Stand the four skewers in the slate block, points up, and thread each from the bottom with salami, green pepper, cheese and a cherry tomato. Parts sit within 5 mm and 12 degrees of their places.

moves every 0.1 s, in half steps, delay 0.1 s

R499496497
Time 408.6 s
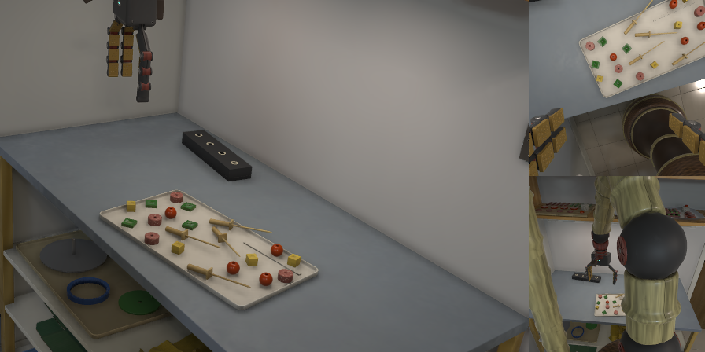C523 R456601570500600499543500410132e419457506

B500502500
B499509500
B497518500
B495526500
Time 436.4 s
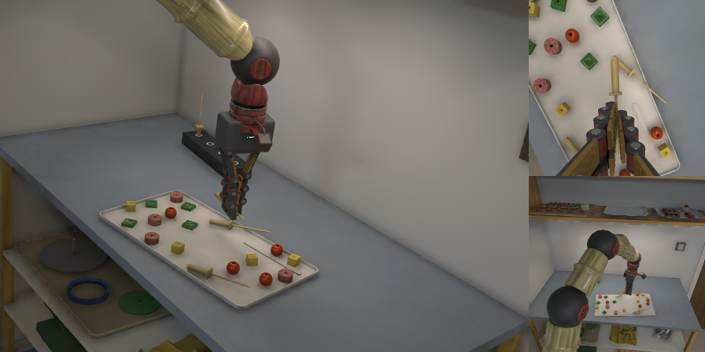C523 R506648560497600505591501542002e423522530

hold
R498496506496500499500
R497494512494496500500
R497492525487492501500
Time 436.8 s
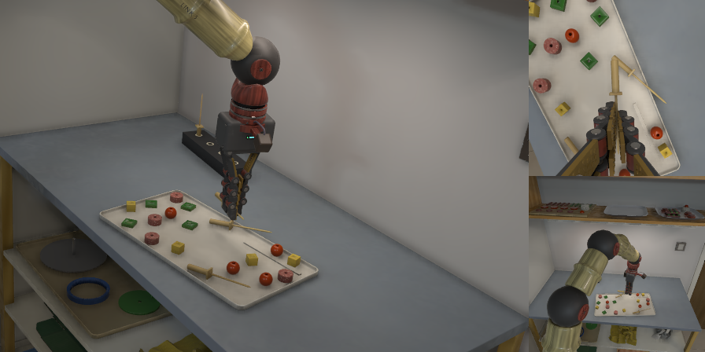C523 R506648560497600503590501543002e423522531

R496492537480488503500
R495490550473484502500
R494490558470482501500
R495490562467482497500
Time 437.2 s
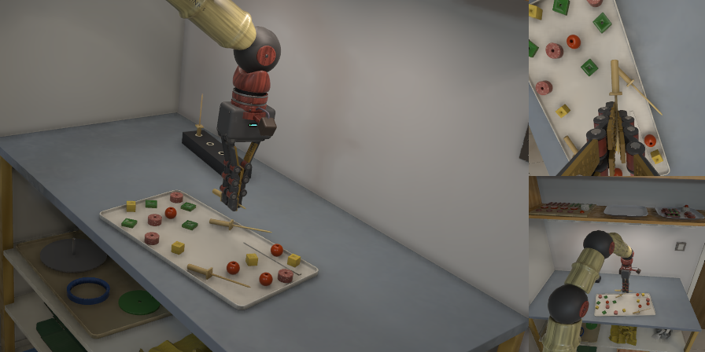C523 R506647569496599487586510550002e425527542

R495488562465482495500
R495488561467482491500
R495486561468482487500
R493488560469482486500
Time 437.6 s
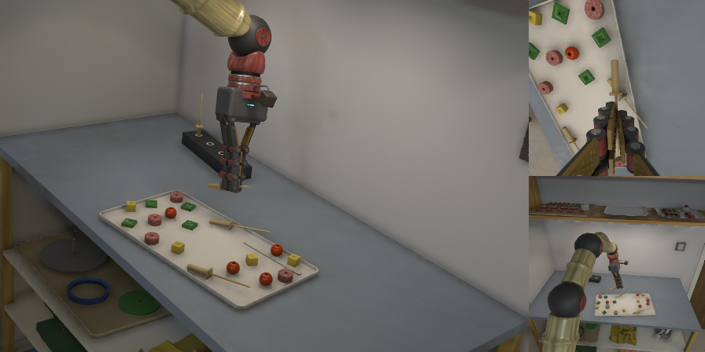C523 R505645583503593462579521557002e424534558

R495488561470482484500
R496488559471482480500
R498488559474482479500
R496488559475482477500
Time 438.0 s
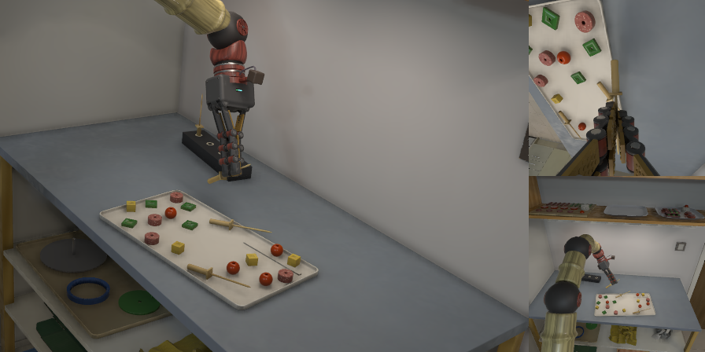C523 R504643596521581445574524563002e419541572

R495488561475482475500
R497488561479482472500
R497488561481482471500
R497488561481482471500
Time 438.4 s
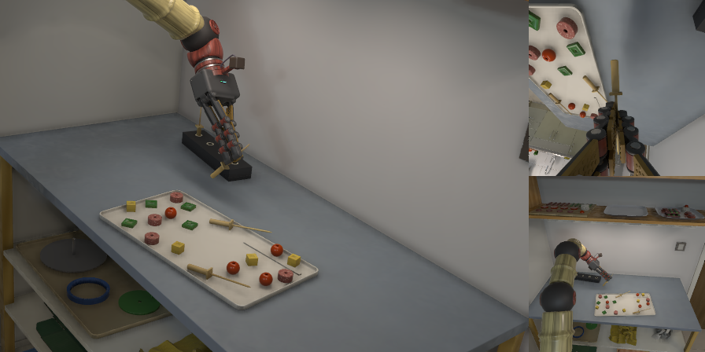C523 R504641610542564436570522568002e413549583

R495488561482482469500
R497486561487480469500
R497486561489480468500
R497486561489480468500
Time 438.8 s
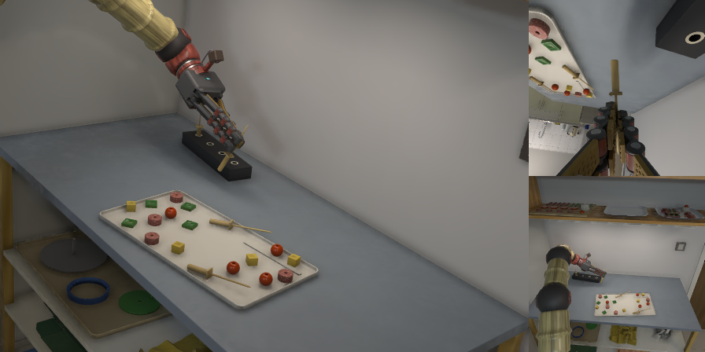C523 R504638624563545437565515575002e407557592

R497488561492480467500
R497488561494478467500
R497488557497480471500
R497492546497482475500
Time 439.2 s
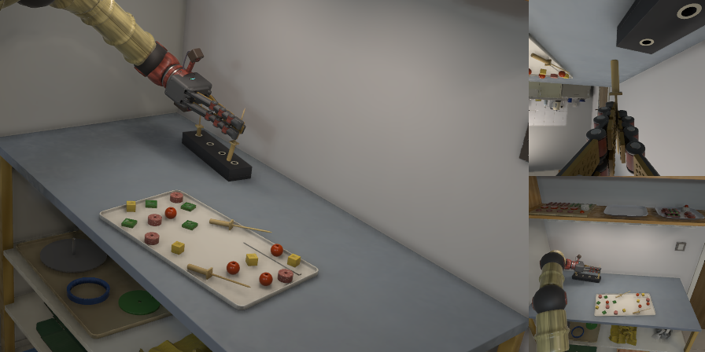C523 R503636638580524445555506583002e402565598

R498498532497486480500
R498508516498492488500
R500512506
R500506500501500498500
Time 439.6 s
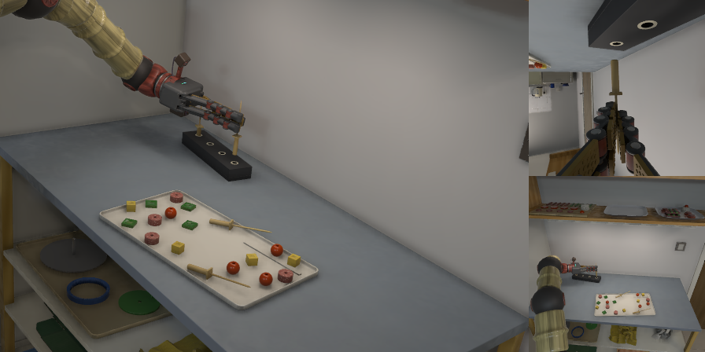C523 R503637644586513451549501587002e401570600

hold
hold
hold
hold
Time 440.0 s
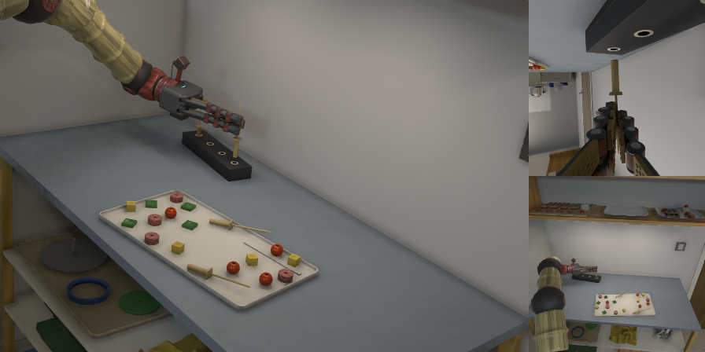C523 R503638645586513451549500587002e401570600

hold
R500494496
R500494494
hold
hold
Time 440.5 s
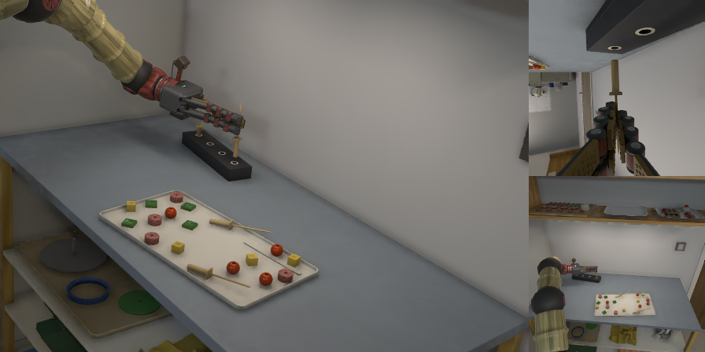C523 R503638644586513451549500587002e401570600

hold
R498504499502498501500
R498512499
R498516499
R498516499
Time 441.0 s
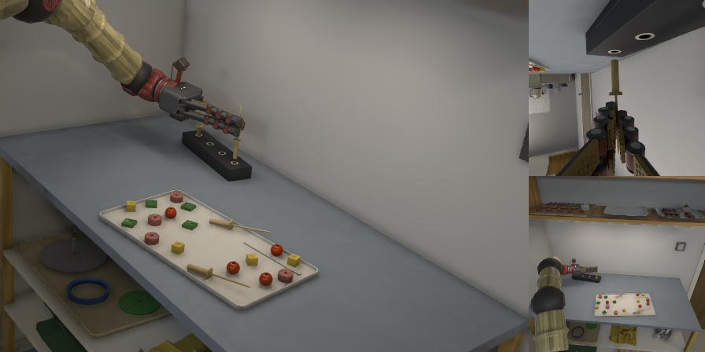C523 R503640644587514452548500588002e401572601

R499516497
R499518497
R499522497
R499520497
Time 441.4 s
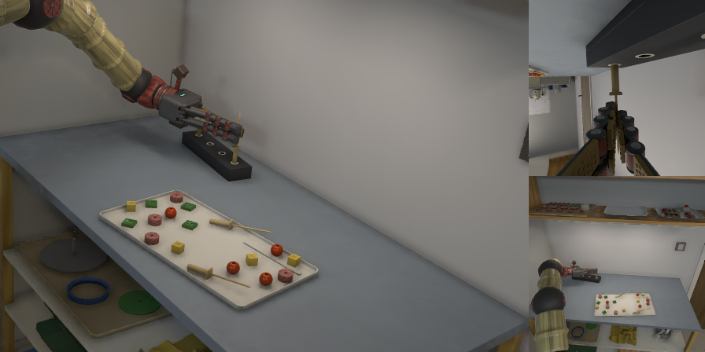C523 R503645645587514452548500588002e402575601

R499510497
hold
hold
R499498497502500501515
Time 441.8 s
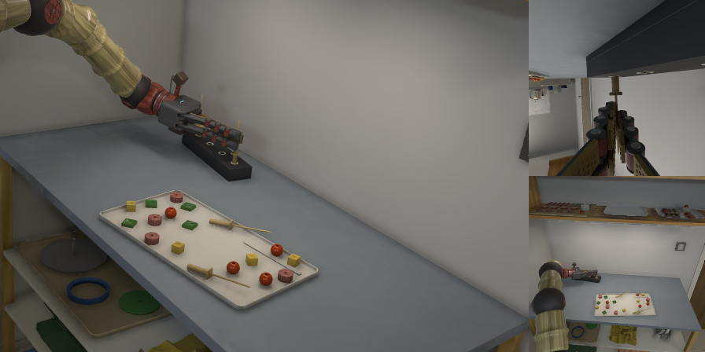C523 R503647645587513452548500588002e402576602

hold
hold
hold
hold
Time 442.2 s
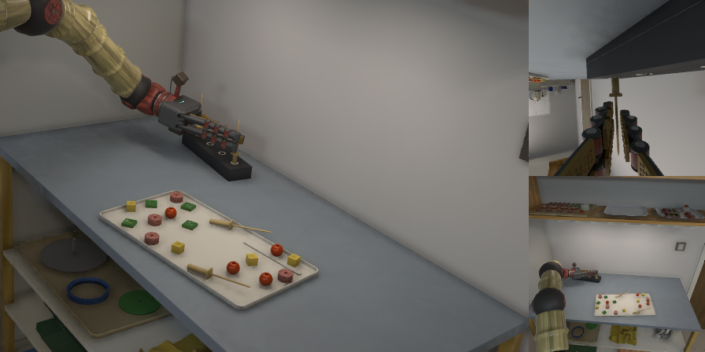C523 R503648645587514452548500588017e402576602

hold
hold
hold
R493490501
R483484506
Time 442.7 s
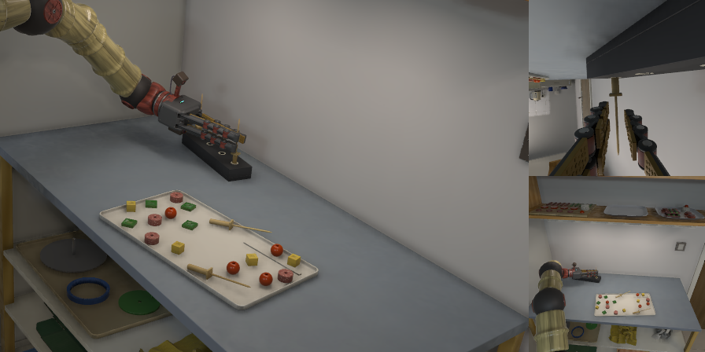C523 R503647645587514452548500588021e402576602

R470476512
R463472513
R469476503499504504500
R480484486498508510500
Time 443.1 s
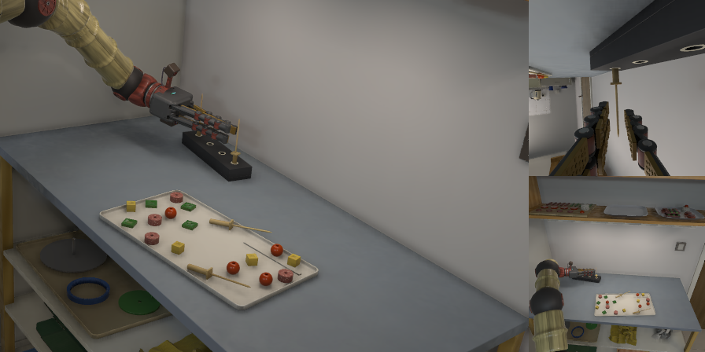C523 R496643647586515452549500587021e398572603

R491492462496512520500
R496492440496516526500
R504498420494518530500
R508502410494518532500
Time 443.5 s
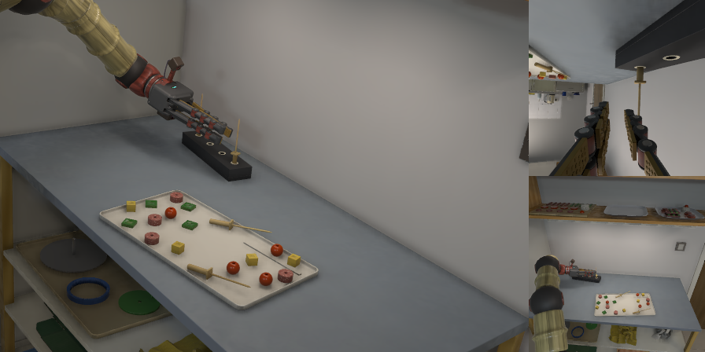C523 R495642636577527443556512582021e400564599

R511504408496518533500
R510504409499518534500
R509504411501518535500
R509502411500518537500
